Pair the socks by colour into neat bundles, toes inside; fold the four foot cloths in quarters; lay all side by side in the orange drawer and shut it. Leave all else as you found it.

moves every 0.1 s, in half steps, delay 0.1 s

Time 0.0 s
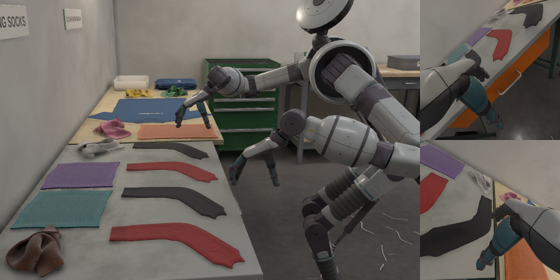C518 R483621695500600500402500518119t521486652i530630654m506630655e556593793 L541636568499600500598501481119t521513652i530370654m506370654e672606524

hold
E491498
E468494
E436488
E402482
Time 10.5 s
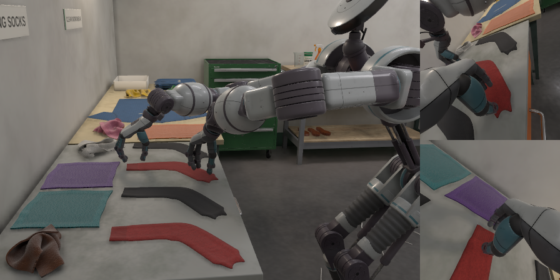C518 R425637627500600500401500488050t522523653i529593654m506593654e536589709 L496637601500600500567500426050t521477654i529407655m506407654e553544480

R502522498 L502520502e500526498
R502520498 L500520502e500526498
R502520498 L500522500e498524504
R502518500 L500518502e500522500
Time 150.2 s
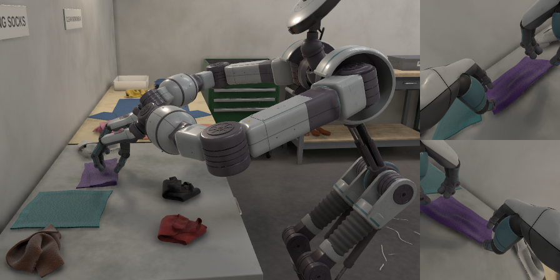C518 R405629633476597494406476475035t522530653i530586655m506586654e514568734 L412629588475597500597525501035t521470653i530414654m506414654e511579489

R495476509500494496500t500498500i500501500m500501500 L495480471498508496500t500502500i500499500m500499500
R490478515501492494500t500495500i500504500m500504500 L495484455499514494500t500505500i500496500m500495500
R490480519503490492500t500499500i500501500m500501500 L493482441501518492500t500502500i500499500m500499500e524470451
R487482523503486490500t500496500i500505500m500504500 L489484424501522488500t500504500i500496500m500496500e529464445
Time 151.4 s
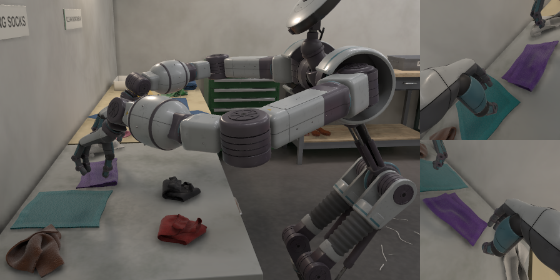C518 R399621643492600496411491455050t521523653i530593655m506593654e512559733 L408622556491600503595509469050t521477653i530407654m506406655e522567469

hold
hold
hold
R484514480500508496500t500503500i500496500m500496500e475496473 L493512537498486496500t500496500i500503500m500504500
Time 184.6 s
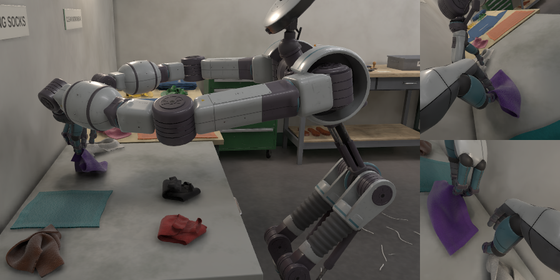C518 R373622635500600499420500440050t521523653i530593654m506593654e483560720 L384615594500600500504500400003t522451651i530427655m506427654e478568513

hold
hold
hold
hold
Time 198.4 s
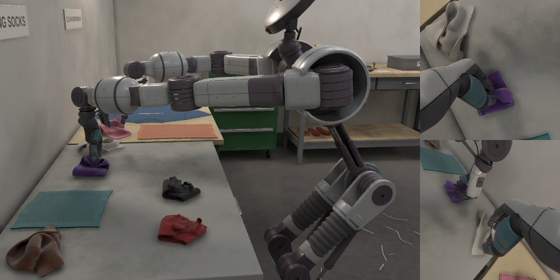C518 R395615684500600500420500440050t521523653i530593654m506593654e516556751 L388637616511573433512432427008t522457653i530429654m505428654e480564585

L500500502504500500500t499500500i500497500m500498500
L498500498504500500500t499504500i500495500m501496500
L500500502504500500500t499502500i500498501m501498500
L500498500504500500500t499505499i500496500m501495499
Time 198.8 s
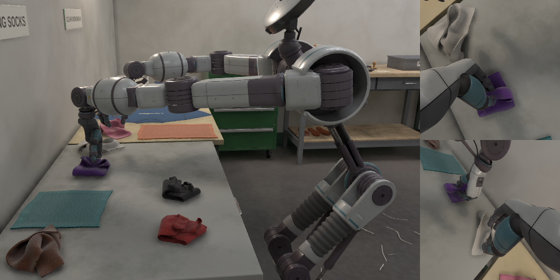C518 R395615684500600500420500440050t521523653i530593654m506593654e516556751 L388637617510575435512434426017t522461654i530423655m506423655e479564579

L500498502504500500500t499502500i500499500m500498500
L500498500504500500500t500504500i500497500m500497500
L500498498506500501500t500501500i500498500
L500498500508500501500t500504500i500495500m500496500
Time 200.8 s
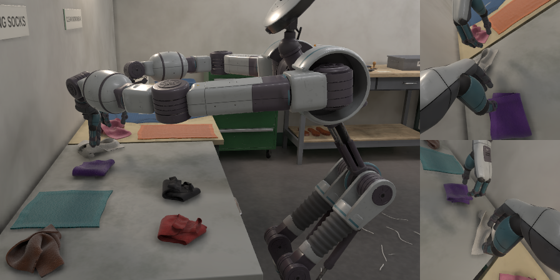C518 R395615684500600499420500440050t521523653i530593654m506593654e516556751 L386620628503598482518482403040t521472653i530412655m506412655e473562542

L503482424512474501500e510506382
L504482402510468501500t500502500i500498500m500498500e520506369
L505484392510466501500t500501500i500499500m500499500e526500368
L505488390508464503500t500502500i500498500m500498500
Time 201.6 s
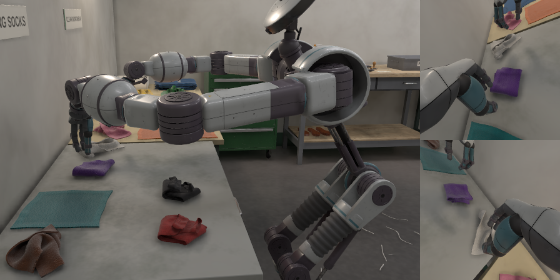C518 R395615684500600499420500440050t521523653i530593654m506593654e516556751 L388615587503600496562494422046t521475653i530409655m506409655e485562493

L500500415502470502500e534492434
L500502417502470502500e536496438
L498502417504472502500e535496442
L498504417502472502500
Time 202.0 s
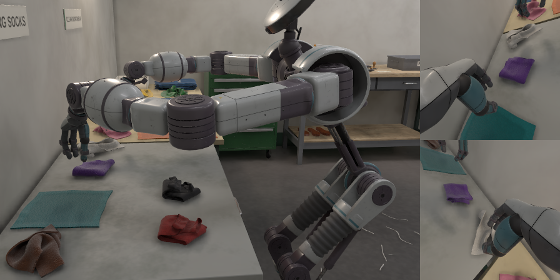C518 R395615684500600499420500440050t521523653i530593654m506593654e516556751 L388615569502600499578497437046t521475653i530409655m506409655e492561479

L498504417502470502500
L498506419502470502500
L496508417500470502500e533496458
L496508419500470502500e531492461
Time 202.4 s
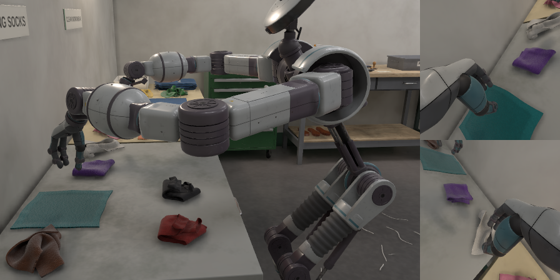C518 R395615684500600500420500440050t521523653i530593654m506593654e516556751 L387616551501600500590499456046t521475653i530409655m506409655e500561469

L495508425500472502500
L498506453500482500500
hold
L500500500
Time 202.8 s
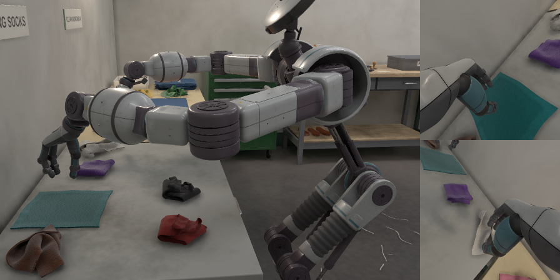C518 R395615684500600500420500440050t521523653i530593654m506593654e516556751 L387617541500600501595500469046t521475653i530409655m506409655e504561464

L500500502498500500500
hold
R499500492 L500500498
R493500459500506500500e479494487 L497502488500496500500
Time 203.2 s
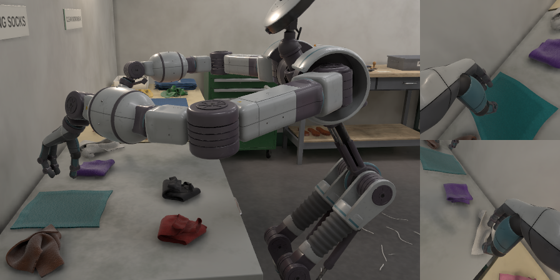C518 R395615684500600500420500440050t521523653i530593654m506593654e516556751 L387617541500600500595500469046t521475653i530409655m506409655e504561464

R486500420500510500500e463496475 L494502479500494500500
R482500399502512500500e450494466 L491502473500494500500
R482502399502512500500 L489504471500492500500
R482502403500512500500 L491504473500492500500
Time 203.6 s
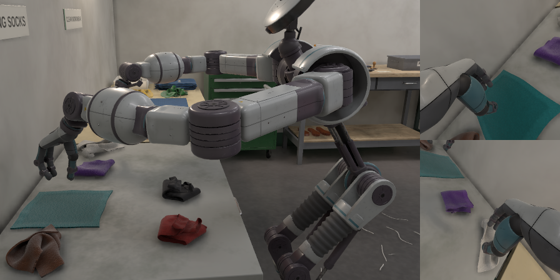C518 R392615665500600500415500447050t521523653i530593654m506593654e507555744 L385618536500600500597500474046t521475653i530409655m506409655e505561463

R481500405500512500500i500499500m500499500 L491502477500492500500
R481502405500512502500t501503500 L491504477500492500500
R479502405500512502500t501500500e446496449 L491506477500494500500
R481504407500512500500 L489506474500494500500
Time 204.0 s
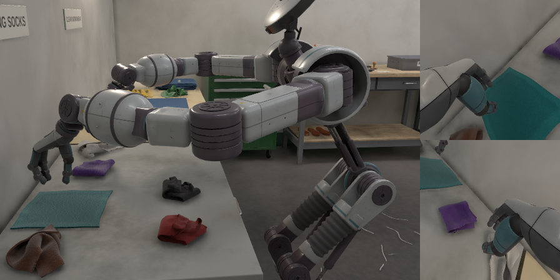C518 R388616644500600500411500455048t522525653i530592654m506592654e495556734 L383619531501600500598499479046t521475653i530409655m506409655e505561463

R479500409500512500500t500499500 L489506474500492502500
R479502409500512502500 L489508476500492502500
R479502411502510502500e451502438 L489508478500494500500
R480504413502510500500e452498434 L487506478500494500500
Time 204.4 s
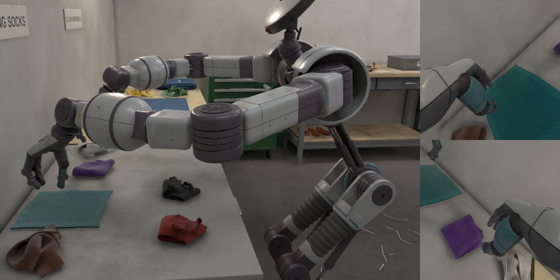C518 R383616625500600500407500463048t522524653i530592654m506592654e484557721 L381620525500600500599500485046t521475653i530409655m506409655e505562463

R478504413500512500500e454498432 L487506478500492500500
R477506411500512502500e454502428 L487510478500492500500
R477506409500512502500e455504422 L485510476498492500500t500501500e496498503
R475512408500512502500e458506416 L483510476498492502500e496496503
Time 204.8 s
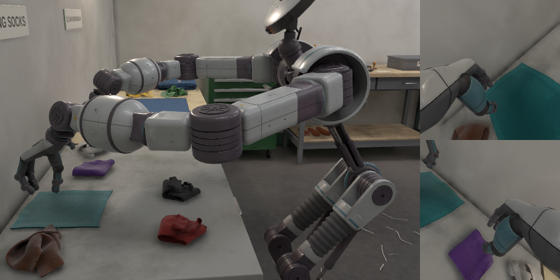C518 R378617605501600500404501471048t522524653i530592654m506592654e474557705 L378622520501600500600499490046t521475653i530409655m506409655e505562463

R473516406500512502500e460508413 L481510476500492502500
R473520406502512500500e463510405 L481518476500492500500
R473522408502512500500e467512403 L481518476500492500500i500499500m500499500
R472524412500512502500e473510408 L481516478500492500500
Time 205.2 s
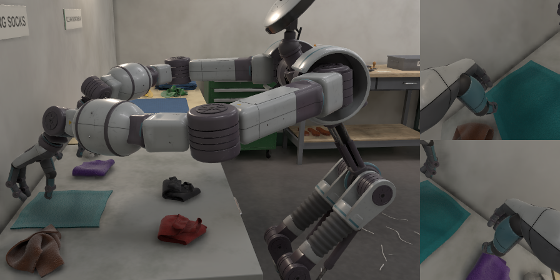C518 R372620585501600500402501480048t522524653i530592654m506592654e465558685 L373625515500600500600500496047t521475653i530409655m506409655e503563465

R475528420500512502500 L482520480500492500500
R476526429500508502500 L484520484500494502500
R479528437500506502500 L485520488498496502500
R484532448 L487524492
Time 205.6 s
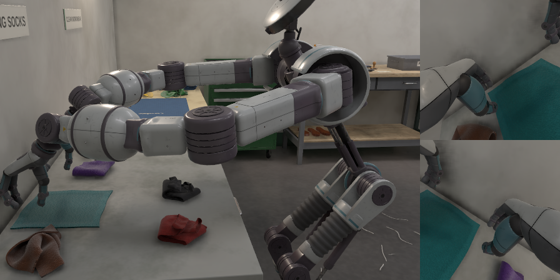C518 R367627569501600500401501487048t522524653i530592654m506592654e461562666 L370630511500600500600500501047t521476653i530408655m506408655e502565467

R487534458500502502500 L488526497500498500500
R488540466e497516455 L490532497
R489548471 L490536499
R491546477 L490538499m500497500
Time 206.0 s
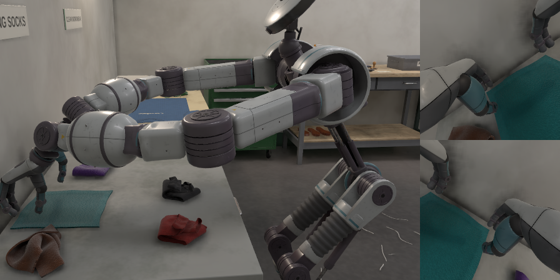C518 R365634561500600500401500488048t522524653i530592654m506592654e461566656 L368635511499600500600501502045t521476653i530408655m506412654e501568469

R492542485 L490536499m500495500
R495532493 L490528499m500494500
R498524498 L492522499m499491500
R496516500 L492520499m499490501
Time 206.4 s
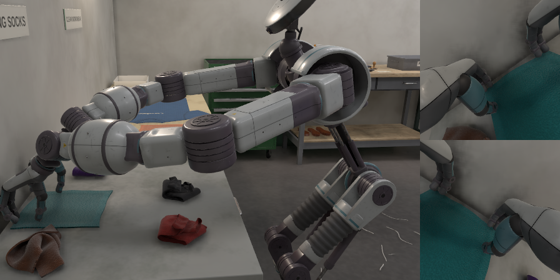C518 R364641559500600500401500488048t522524653i530592654m506592654e461570653 L368640511497600500600503502044t521476653i530408655m506414654e501571470

R494512499 L492518499m499489501
Lm500488501
Lm500488500
Rt500501500 Li500501500m500488500
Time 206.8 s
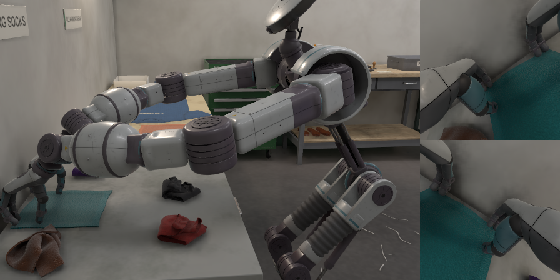C518 R364642559500600500401500488048t522524653i530592654m506592654e461571652 L368642511497600500600503502046t521476653i530408655m506412654e501572469

Rt500502500 Lm499488500
R498506500t500506499i499497500m500499500 Lm499487501
Rt500508499i499496500m500498500 L490506499t501500500
Rt500509499i500495500m500497500 Lt501498500i500502500m500494501
Rt501510498i500494499m500496499 L490506499t501496500i500503500m500499500
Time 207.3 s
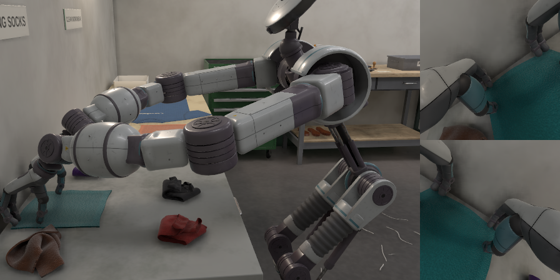C518 R364642559500600500401500488040t522529652i529589654m506591654e461571653 L368642511497600500600503502046t521475653i530409655m506409654e501572469

R498506500t501509499i500494499m500495499 L492506499t501492499i500506499m500502499
R500506500t500508499i500494499m500495500 L494508499t501486498i500509498m500504499
R502506500i500495499m500496500 L498506500t501482496i500512497m500505499e493490507
R504504500t500505499i500495499m500496500 L502504500t501481495i499513497m500506499
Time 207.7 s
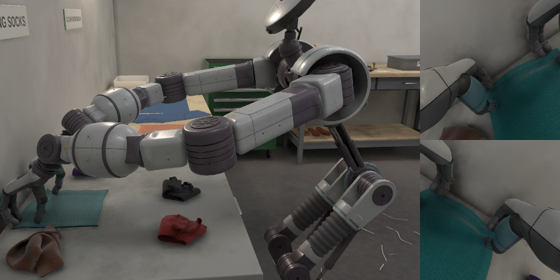C518 R364642559500600500401500488024t522540651i530582653m506585653e461571653 L368642511498600500600502502029t522465652i530417654m506415653e501571470

R506504501t500505499i500495500m500496500 L504502500t501485496i499511498m500507499
R506504501i500496500 L506502501t501489497i500508498m500506499
R506502501t500504500i500496500m500497500 L506500499t500493498i500506498m500505499
R506504503t500504500i500496500m500497500 L506500499t500492498i500507498m500505499
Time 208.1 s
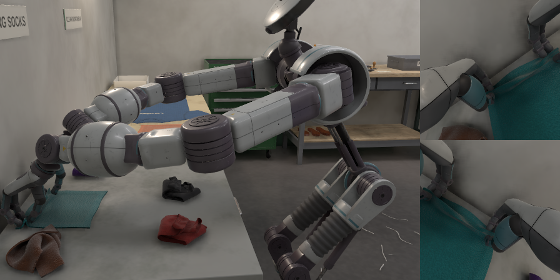C518 R366642559500600500401500488015t522544650i530577653m506581653e462571654 L369642511500600500600500502005t523450648i530427652m506423652e501571469

R506504503m500497500 L506502501t500492498i500508499
R506504503t500504499i500496499m500496500 L506502501t500491498i500509498m500504500
R506504501t500504499i500495499m500496500 L506502499t500490497i500510497m500504500
R506504501 L506502499t500489496i500511496m500505499
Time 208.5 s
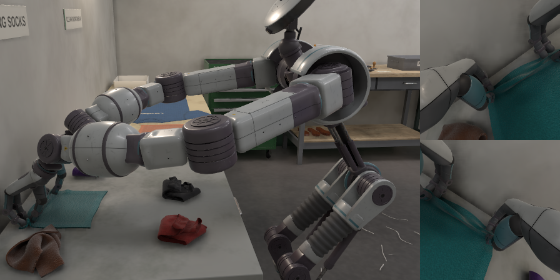C518 R367642560500600500401500488008t522548650i530575653m506577653e462571656 L370642511500600500600500502002t523449649i530427653m506426652e502571468

R504504500t501503499i500496499 L504502498t500488496i500512497m500505499
R504504500t501504499i500496499m500498499 L504502498
R504504500 Li499512496m500505499
Rm500498500 Lt500486495i499513495m500505498
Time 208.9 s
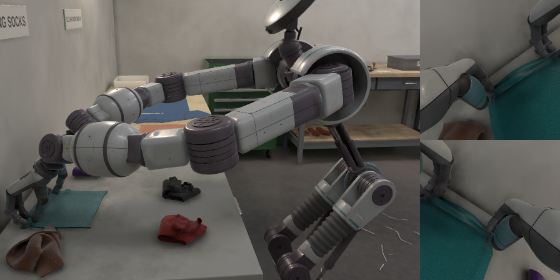C518 R368642560500600500401500488005t522549650i530573653m506575653e462571656 L371642511500600500600500502001t524450650i530428654m506428653e503571468

Ri500496499m500498500 Lm501505498
Re498494498 L500502500i500514495m501505498
Rt501504500i499495499
hold
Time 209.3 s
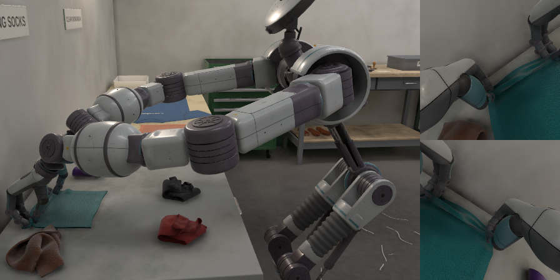C518 R368642560500600500401500488004t522549650i530573653m506574653e462570656 L371642511500600500600500502001t523450650i530428654m506429653e503571467

Rm500498500 Lt500485494
Rt501505499i500494499m500497500 Lm500505498
Rt501506498i500493498
Rm500497499
Rt501507498i500493498
hold
R502498500 L500496500500500502500t500487496i500512496m500504499
